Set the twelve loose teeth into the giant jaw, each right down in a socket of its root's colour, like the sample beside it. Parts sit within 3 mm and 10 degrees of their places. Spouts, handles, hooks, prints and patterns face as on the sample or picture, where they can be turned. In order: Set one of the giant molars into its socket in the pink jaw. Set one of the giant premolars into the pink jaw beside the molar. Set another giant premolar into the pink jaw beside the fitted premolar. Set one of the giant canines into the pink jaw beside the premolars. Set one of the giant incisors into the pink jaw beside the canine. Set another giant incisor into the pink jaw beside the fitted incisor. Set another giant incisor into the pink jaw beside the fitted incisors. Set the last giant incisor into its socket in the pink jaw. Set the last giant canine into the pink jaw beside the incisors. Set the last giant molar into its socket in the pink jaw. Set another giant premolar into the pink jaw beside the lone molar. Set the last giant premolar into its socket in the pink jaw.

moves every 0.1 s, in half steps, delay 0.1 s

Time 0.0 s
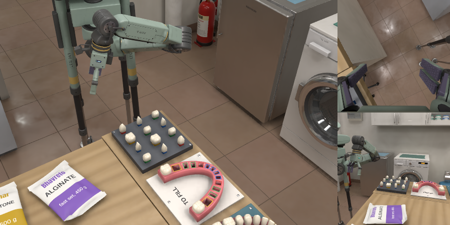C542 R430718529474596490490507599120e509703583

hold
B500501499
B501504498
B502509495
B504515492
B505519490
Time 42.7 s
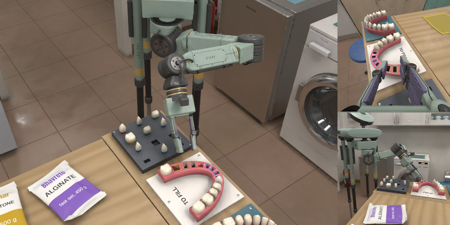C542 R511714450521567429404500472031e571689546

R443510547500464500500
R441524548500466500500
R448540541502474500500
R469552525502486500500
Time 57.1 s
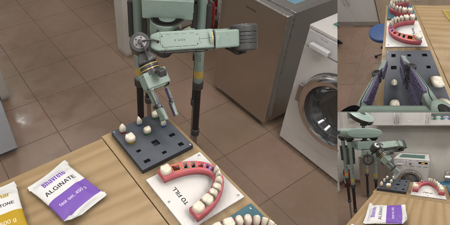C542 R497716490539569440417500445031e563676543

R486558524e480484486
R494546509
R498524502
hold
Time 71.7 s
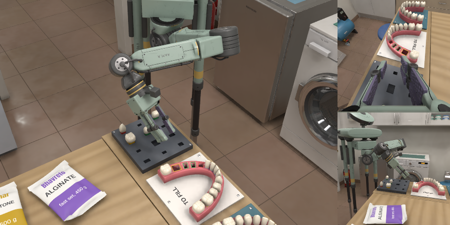C542 R493714465554572456436501423035e544671527

R400500559504524503500
R402504558502524502500
R405514556502522502500
R411526553504520503500
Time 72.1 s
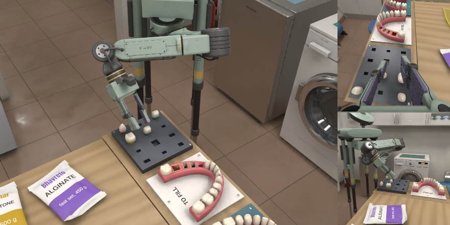C542 R473714477544573448424500436035e536669523

R436546537e459520470
R470558519502506500500
R491552506
R498532502
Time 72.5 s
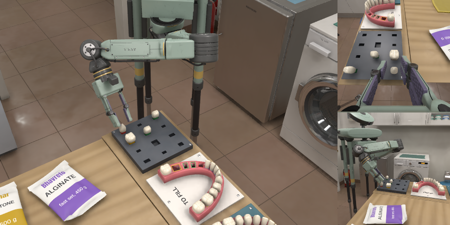C542 R460723486538574445418501443035e527672517

R500514500
hold
hold
hold
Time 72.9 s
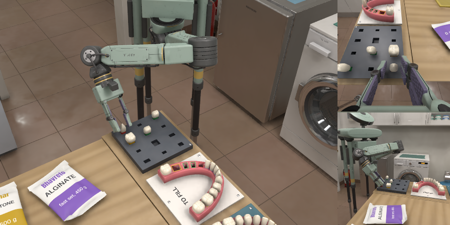C542 R460727486538574445417501444035e526674516

R500500500500500502465
hold
R500500500500500500500
hold
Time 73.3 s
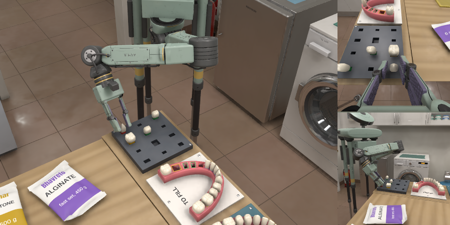C542 R460727486538575445417500444026e527674516

hold
hold
hold
hold
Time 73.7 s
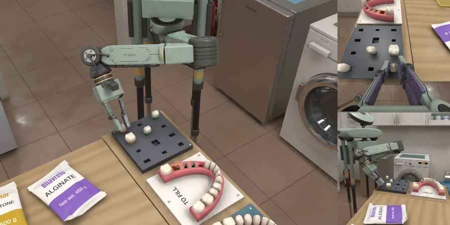C542 R460727486538574445417500444020e527674516

R500496500
R500486500
R500468498
R509442494500496500500
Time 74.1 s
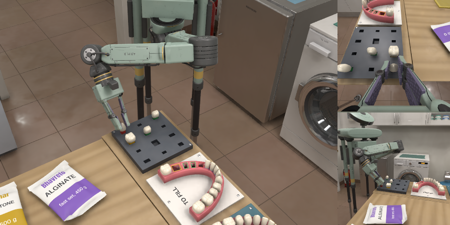C542 R459725486538574445417500444020e527673516

R523422486500490500500
R550428468500480500500
R576448453500470500500
R593474444500464498500
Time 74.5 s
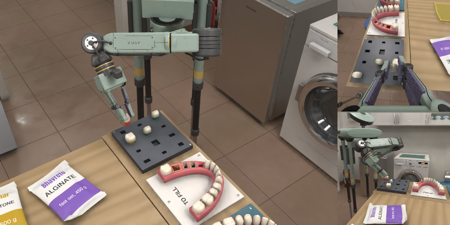C542 R466711481543575449423500436020e529668520

R596490442498464498500
R596498438498464498500
R596500438498464500500
R596500440498464500500
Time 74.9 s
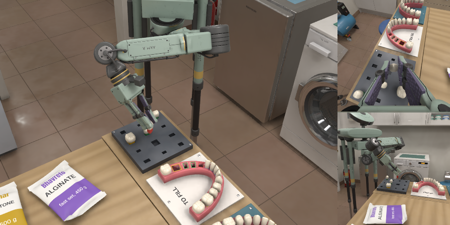C542 R486709469555575462443501418020e536668524

R596500442500464500500
R596500442500464498500
R598502438498464498500
R594504440498466500500
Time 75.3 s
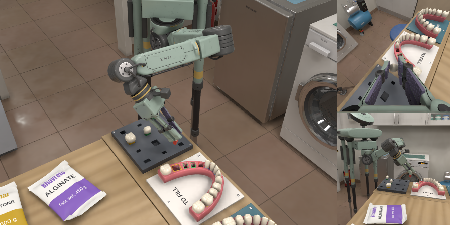C542 R506709457563575478466501406020e539669525

R587510445498470500500
R567526457498478500500
R539544473498488498500
R517544487
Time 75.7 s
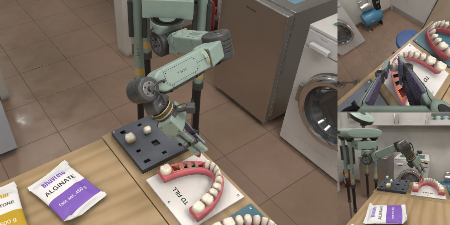C542 R522712447566575491485501401020e539673523

R503528494
R498514498
hold
hold
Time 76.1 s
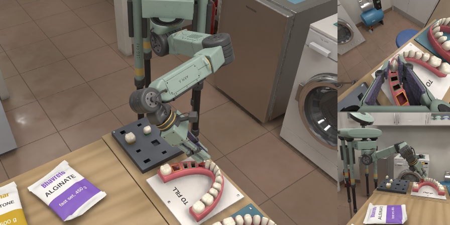C542 R523718445566574491486500401020e539676521

R500500502
hold
hold
R500504500
R500510502
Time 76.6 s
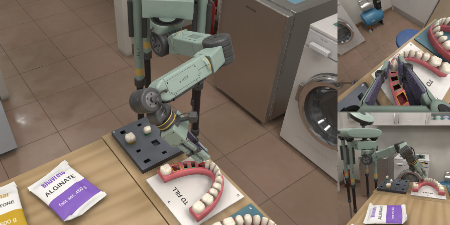C542 R523718446566574491486500401020e540676522

R500518502
R500522500
R500524500
R500528500
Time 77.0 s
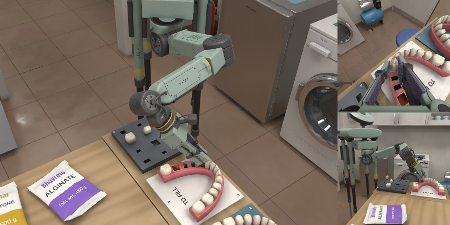C542 R523721446566574491486500401020e540677521

R500528500
R500524500
R500510500
R500500500
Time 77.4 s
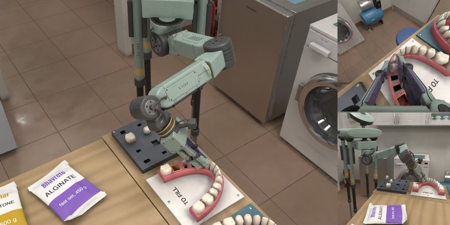C542 R523725446567574490486500401020e541679521

hold
R500498502
hold
hold
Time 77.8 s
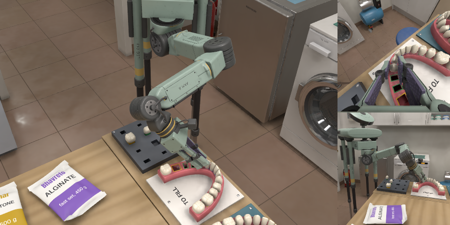C542 R523725446566574491486500401020e541679521

R500498502502500500524
hold
hold
hold
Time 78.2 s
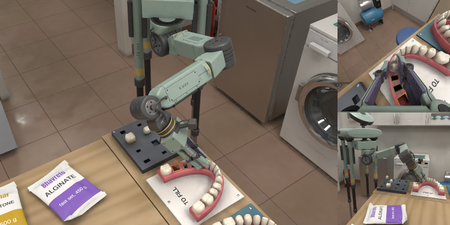C542 R523725446566574491486501401025e541679521

hold
hold
R500492500
R500480498
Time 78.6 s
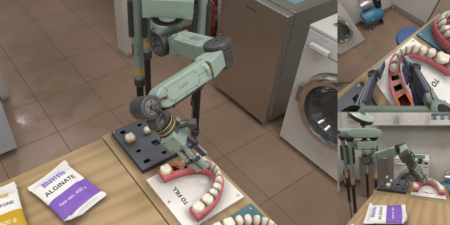C542 R523724446566574491486501401044e541679521

R487462506500502500500
R466448518500508500500
R446454531498516498500
R428472538498526498500
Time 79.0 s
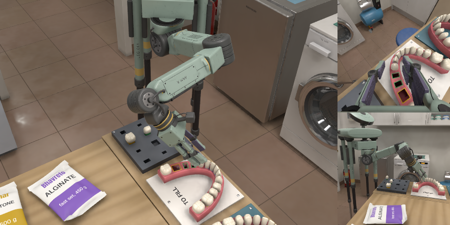C542 R520718447566574490483501401044e539675522

R422494539498534498500
R422500539499536496500
R422500541499536496500
R419500542500538498500
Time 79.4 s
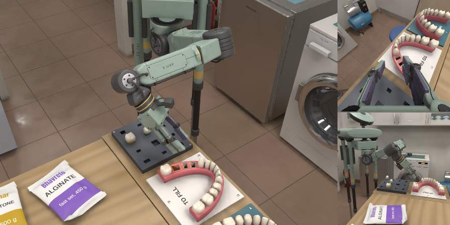C542 R505714455564573474462500407044e539671524

R419500542500538498500
R422502541498536498500
R420502538498536498500
R422500539498536498500
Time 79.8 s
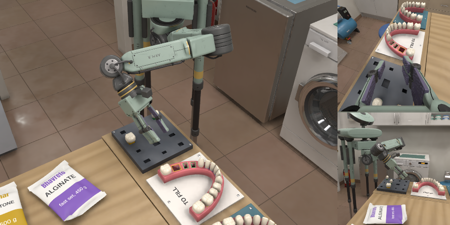C542 R488714464556570457439500421044e538668525

R422506541498534500500
R419520542498532500500
R433540535500526500500
R460554519500514500500e482526476
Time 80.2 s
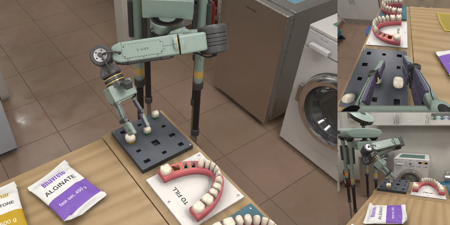C542 R472716473545569443421500438044e534667523

R486552508500504500500
R496542501
R500522500
hold
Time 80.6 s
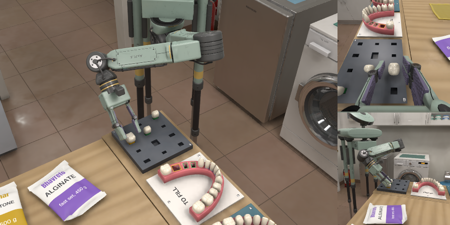C542 R467726475541568440418500443044e531671519

hold
hold
R500500500500500500460
R500500500500500500460
R500500500500500500460
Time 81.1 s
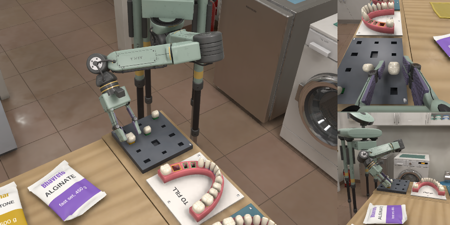C542 R467727475541569440418500443044e531672519

R500500500500500500460
hold
hold
hold
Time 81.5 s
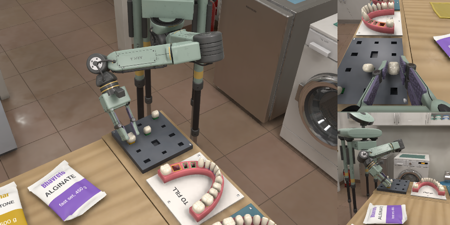C542 R467727475541569440418500443029e531672519

hold
R500492500
R500480500
R502460498500504500500
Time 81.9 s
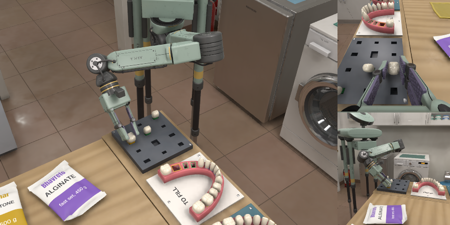C542 R467726475541569440418500443029e531672519

R507438493500512500500
R515434486500522500500
R520448481500530500500
R524466478500536500500
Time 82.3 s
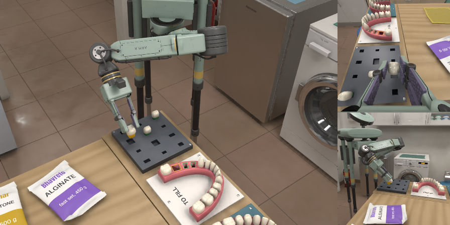C542 R468715474536569437413500450029e536668524

R527476476500538500500
R527484476500540500500e575542534
R527490476500540500500e574558530
R529494475500538500500e569558533
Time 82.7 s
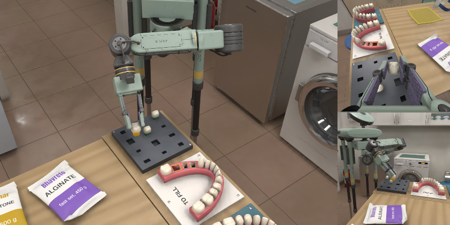C542 R473710469518569430403500475029e550672532

R529496475500538500500
R529498475498538500500
R529498477498538500500
R529500477500538500500
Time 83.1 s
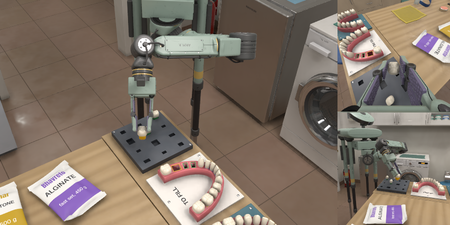C542 R479709464498569428400500502029e564683539

R529500477500538500500
R529500475500540500500
R529500477500540500500
R529500477500540500500
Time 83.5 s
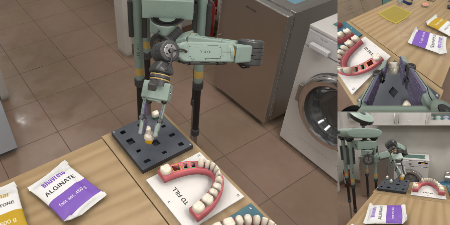C542 R485709459479569431404500529029e572694546

R529500477500538500500
R529500477500538500500
R529502477500538500500
R529502477498540500500
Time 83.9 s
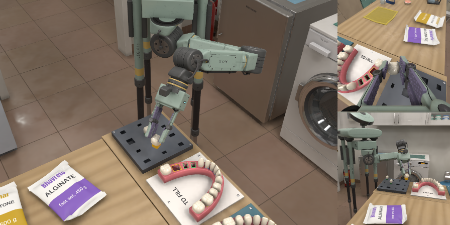C542 R491708455460569439416500554029e575704548

R526500478498538500500
R528500479500538500500
R529500477500538500500
R531502475500538500500
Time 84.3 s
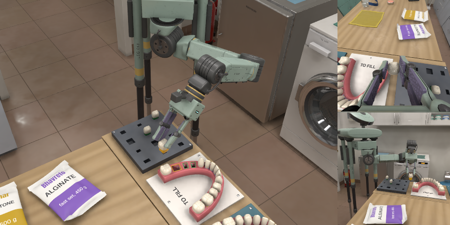C542 R497709450445569453434500576029e574711545

R533506473500538498500
R533520475498534498500
R526538480498526500500
R519544487500516500500
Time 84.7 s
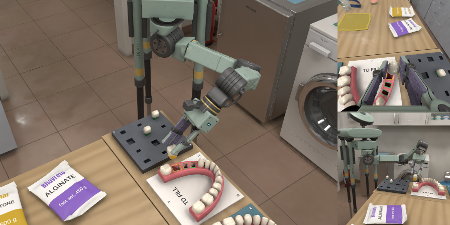C542 R504710445434569469457500590029e569713538

R509536494500508500500
R502520498
hold
hold
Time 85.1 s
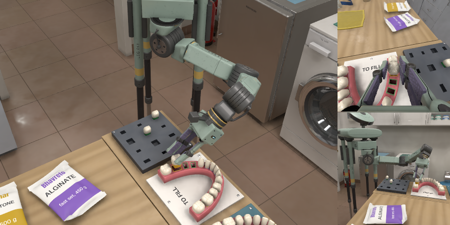C542 R506717443432568474464500593029e567717537

hold
R500506500
R500512500
R500520500
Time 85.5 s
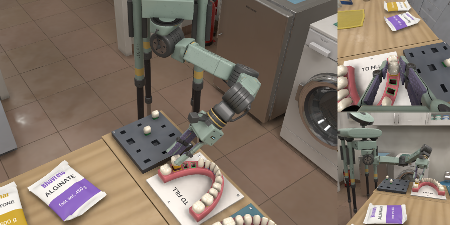C542 R506718443432569474464500593029e567717537

R500522500
R500524500
R500524500
R500528498
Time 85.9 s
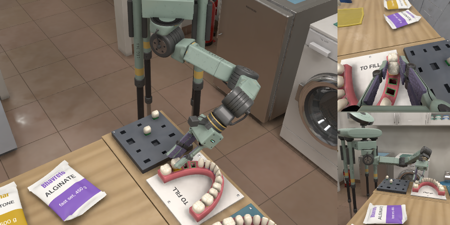C542 R506722443432568473464500593029e568719538

R500524498502500498500
R500512500
R500502500
hold
R500500500
hold
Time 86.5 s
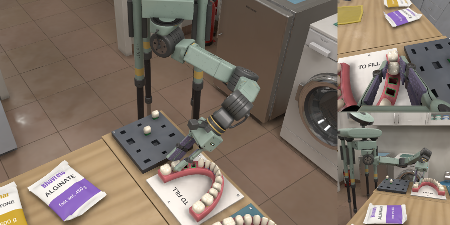C542 R506724443432568474464500593029e568721538

hold
R500500500500500500511
hold
hold
R500500500
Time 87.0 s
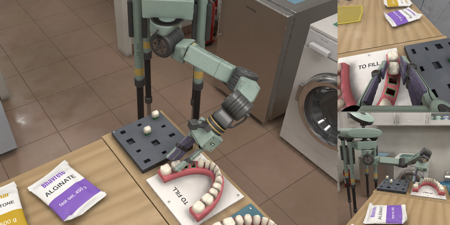C542 R506724443432568474464500593036e568721538

R500492500
R500478500
R494460509500496500500
R484450523500486500500
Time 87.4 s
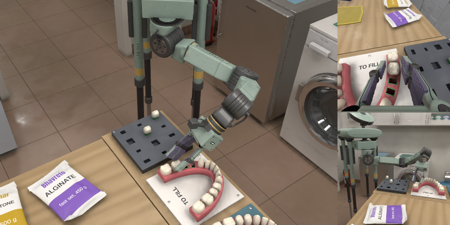C542 R506722443432569474464500593040e568720538

R478456533500474498500
R475474536500466498500
R478492533500462500500
R481498529500462502500
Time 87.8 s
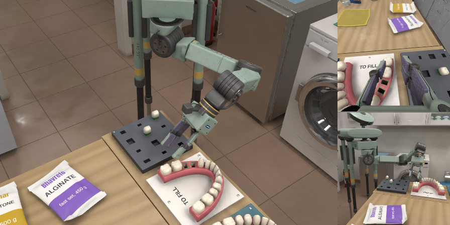C542 R502714449438569463449500586040e572716543

R483500527500462502500
R483500527502462500500
R483500527502462500500
R483500525500462500500
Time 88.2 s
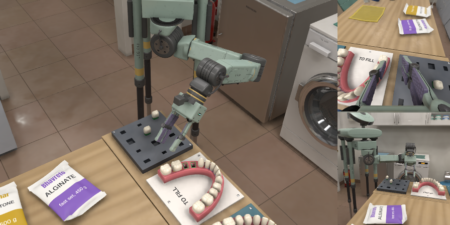C542 R498714454450569448427500569040e577712552

R483500525500462500500
R483500527500462500500
R485500528502462500500
R485500528502460500500e492460490
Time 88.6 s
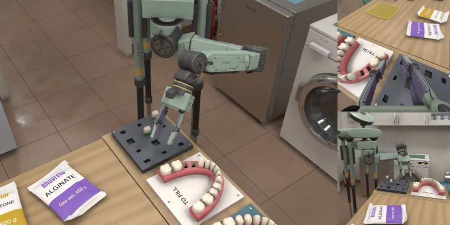C542 R495714460466569436412500547040e579704555

R483500527500460500500e487458483
R483500525500462500500e481450480
R483500525502462500500e476448473
R483500527502460500500e471446468
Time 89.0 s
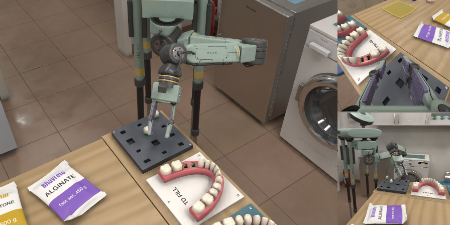C542 R491714466485569429402500520040e576695553

R483500527500462500500
R485500528500462500500
R483500527500460500500
R483500527502460500500
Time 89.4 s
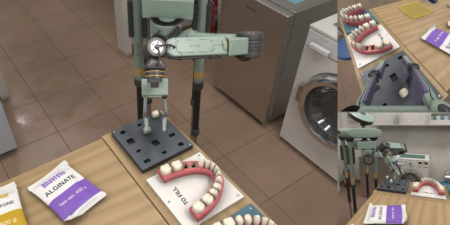C542 R488714471505569428400500493040e569684546

R483502529502462500500
R485504530500460500500
R482510531500460500500
R477516537500460500500
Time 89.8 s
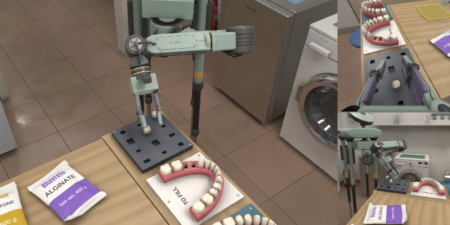C542 R485715477525570433406500465040e558675537

R478532535502468500500
R485550526502478500500
R494554513500490500500
R497542506500496500500
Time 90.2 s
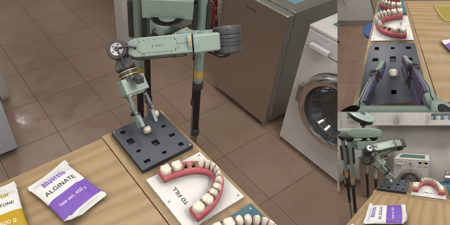C542 R481721484539570440416500445040e547671529

R498522502
hold
hold
R500500500
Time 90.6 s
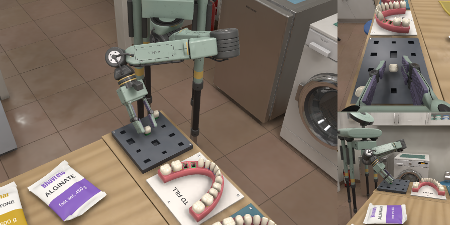C542 R480727485540570441417500444040e545673527

hold
R500500500500500500460
hold
hold
hold
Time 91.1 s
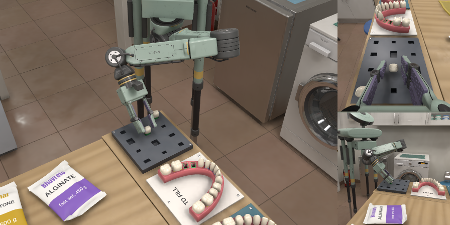C542 R480727485540570441417500444033e545673527

hold
hold
hold
hold
